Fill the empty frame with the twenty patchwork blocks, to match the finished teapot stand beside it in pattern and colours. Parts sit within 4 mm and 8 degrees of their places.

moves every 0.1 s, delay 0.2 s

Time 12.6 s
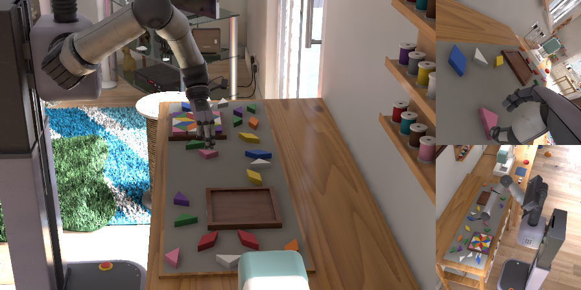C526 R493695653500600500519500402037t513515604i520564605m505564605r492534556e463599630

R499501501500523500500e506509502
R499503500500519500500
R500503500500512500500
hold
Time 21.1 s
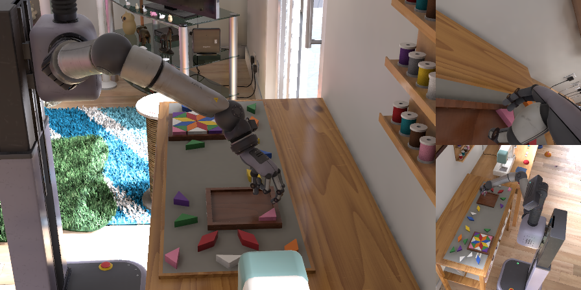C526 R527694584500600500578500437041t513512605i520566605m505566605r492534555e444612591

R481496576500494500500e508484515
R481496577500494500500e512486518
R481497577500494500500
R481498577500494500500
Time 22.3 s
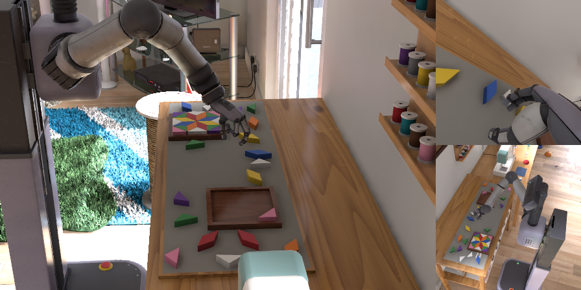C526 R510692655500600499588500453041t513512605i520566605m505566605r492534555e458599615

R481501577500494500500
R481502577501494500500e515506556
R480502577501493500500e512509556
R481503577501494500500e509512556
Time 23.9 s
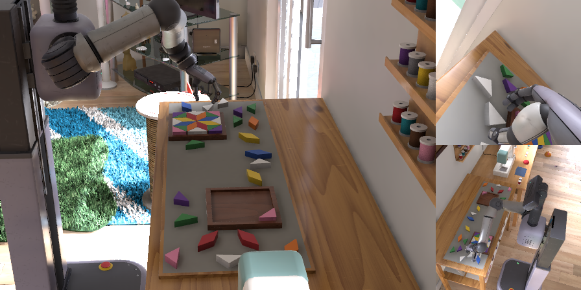C526 R491696733500600500596500472041t513512605i520566605m505566605r492534555e465613675

R501502499500502500500e502505499
R502505499500504500500e504510499
R502509499500504500500e505514500
R501512499500503500500e506516500
R500513500e506517499
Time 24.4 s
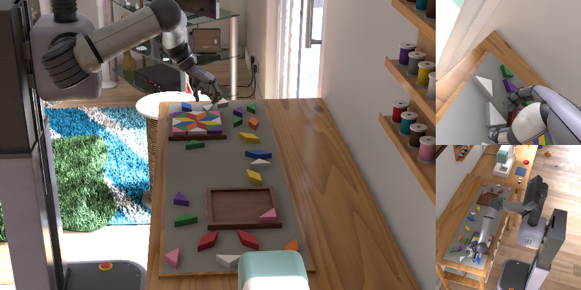C526 R491697733500600500596500471041t513512605i520566605m505566605r492534555e466614675

R500513500e506517498
R500510500e505515498
Re504511497
R499503500
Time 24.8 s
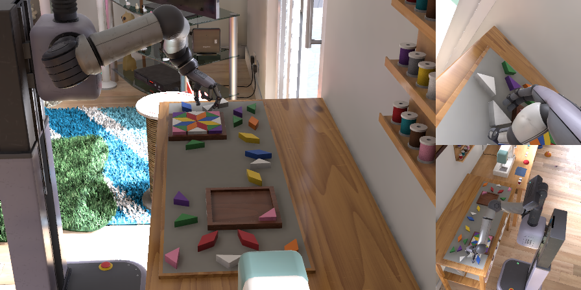C526 R491701733500600500595500468041t513512605i520566605m505566605r492534555e468619674

hold
hold
hold
Rt500505500i500496500m500496500
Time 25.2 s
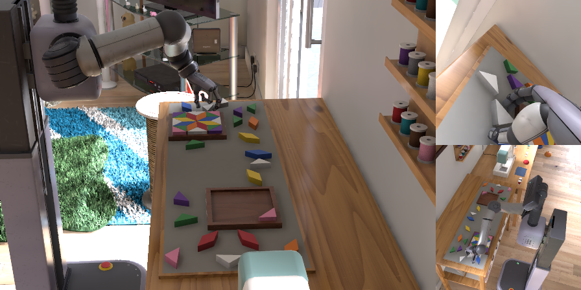C526 R492702733500600500595500468041t513512605i520566605m505566605r492534555e469622674

Ri500495500m500495500
Rt500506500i500495500m500495500
Rt500505500i500495500m500495500
Rt500505500i500495500m500495500
Rt500505500i500495500m500495500
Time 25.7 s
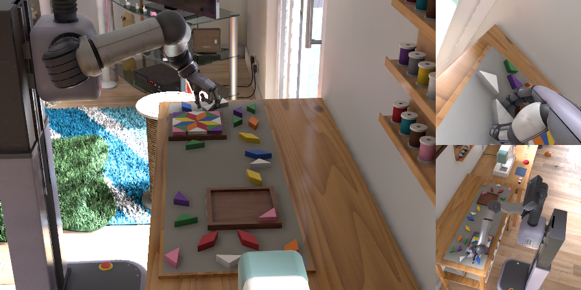C526 R491702733500600500595500468033t513517605i520562605m505562605r492534555e469622674

Rt500505500i500495500m500495500
Rt500503499i500499499m500499499
Rt500505499i499498500m500498499r500500499
R500497500m500499499r500500498
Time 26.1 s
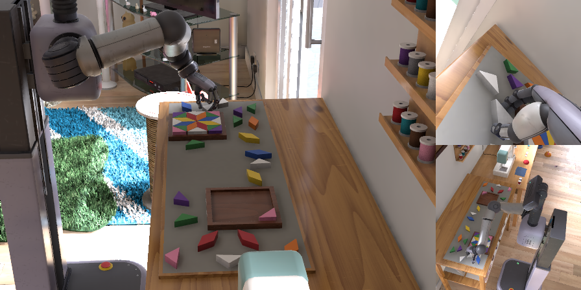C526 R491702733500600500595500468025t513520605i520557606m505557606r492534555e469622674

R500492500i499498500
R500484500i500498499r500500498
R500478498
R502476488500499500500e503485483
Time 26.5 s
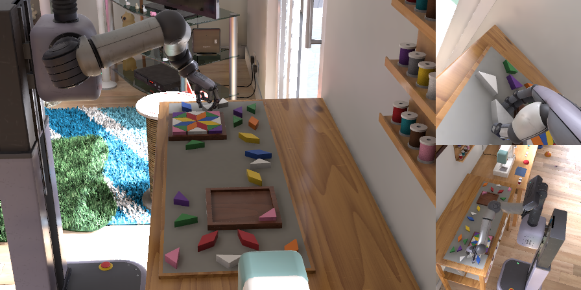C526 R492701733500600500595500468025t513520605i520558606m505558605r492534554e469622674

R505477475500498500500e506483471
R510482456500497500500e508480456
R514487441500496500500e507478444
R516492431500495500500e505480435
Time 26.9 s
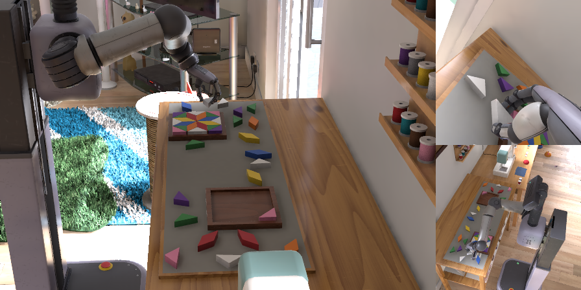C526 R493694729500600500595500469025t513520605i520558605m505558605r492534553e469617669

R517494427499495500500e501483431
R516496426499495500500e497487429
R516496426499495500500
R516497426500495501500
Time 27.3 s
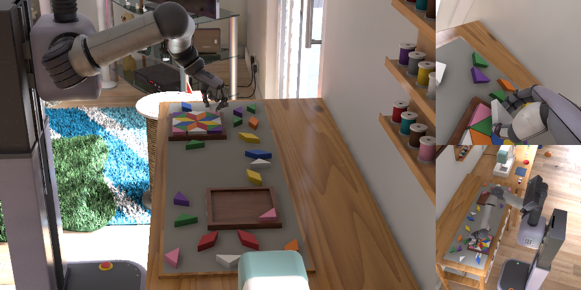C526 R498692708500600500597500474025t513520605i520558605m505558605r492534553e471611651

R517496426500495501500
R517497426500495500500e476498430
R517498427500495500500e471502432
R516498427499495500500e467506434
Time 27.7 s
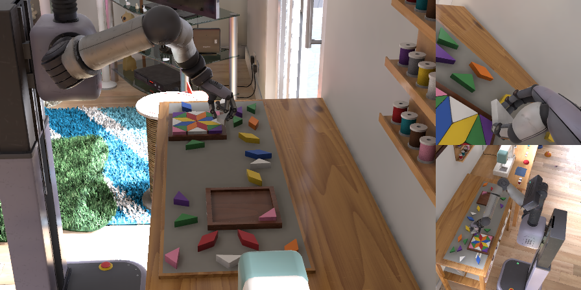C526 R504691685500600500598500480025t513520605i520558605m505558605r492534553e468607629

R516498427499495500500
R516499427499495500500
R517500427500495500500
R517500427500495500500
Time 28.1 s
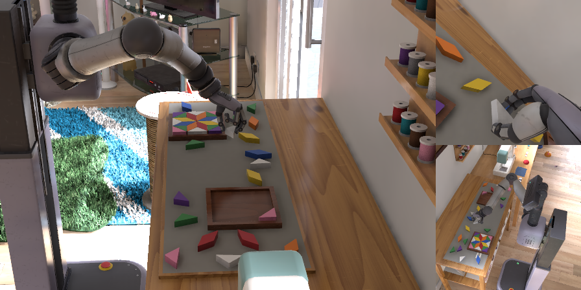C526 R510690661500600499599500485025t513520605i520558605m505558605r492534553e459609608

R517500426500495500500
R517501426500495500500
R518501426500495499500
R518502427499495499500e470519476
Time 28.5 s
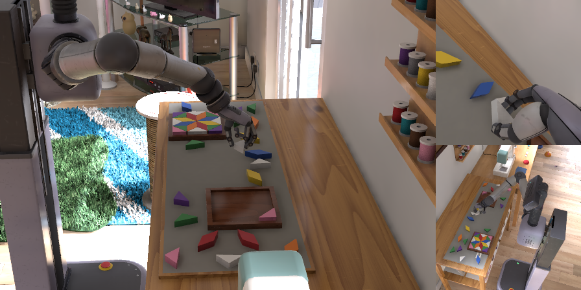C526 R515690638500600500600500491025t513520605i520558605m505558605r492534553e447612593

R517502427499494499500
R517502426499494500500
R517502426499495500500
R517502429499495499500
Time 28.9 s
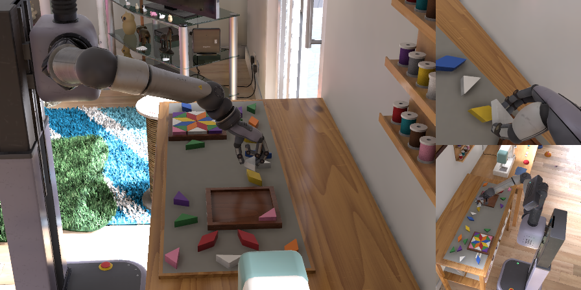C526 R521691616500600500600500496025t513520605i520558605m505558605r492534553e437618585

R516503434499495499500
R513506446
R510507460499497499500
R506507476
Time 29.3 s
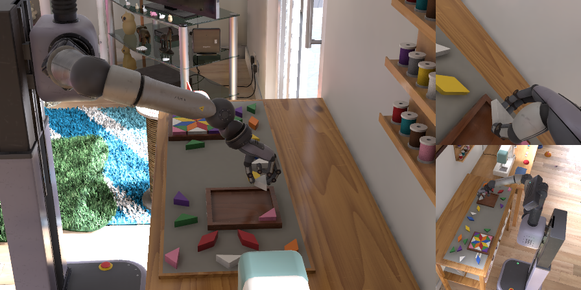C526 R526693594500600500600500502025t513520605i520558605m505558605r492534553e434622582

R503503488
hold
hold
R499499501500500500500
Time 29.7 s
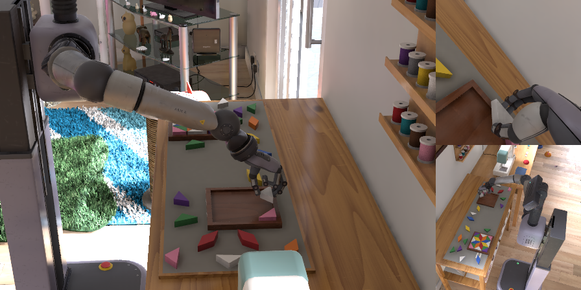C526 R529695585500600499600500504025t513520605i520558605m505558605r492534553e436624582

hold
R499500501
R499502501500499500500
R499505501
R499508502
R499511501
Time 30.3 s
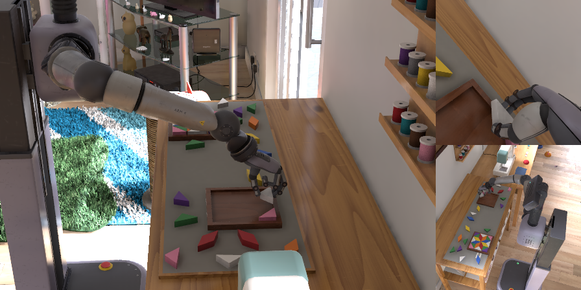C526 R528695585500600499600500504025t513520605i520558605m505558605r492534553e436624582

R499511501
R500509501
R501507501
R502505501
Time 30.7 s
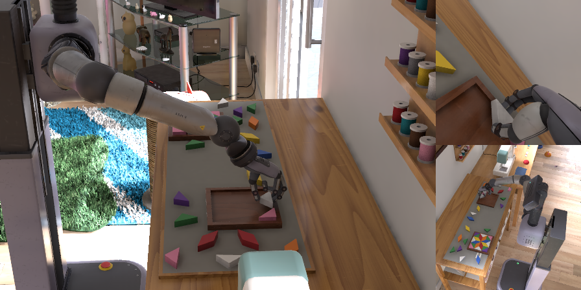C526 R528698585500600499600500505025t513520605i520558605m505558605r492534553e436625583

hold
R501501501
hold
R500500501
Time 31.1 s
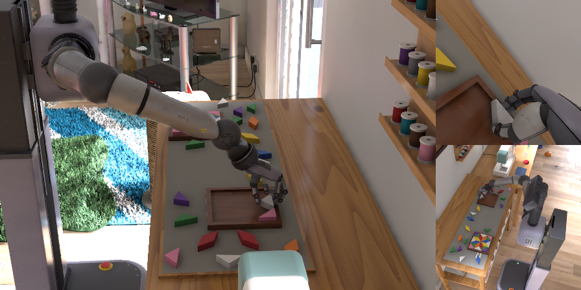C526 R529700585500600499600500505025t513520605i520558605m505558605r492534553e438626583

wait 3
Rt501502500i500499500m500499500
Rt500501500i500501500m500500501
R499499501t500499500i500502500m500502500
R499498501t500497500i500503500m500503500
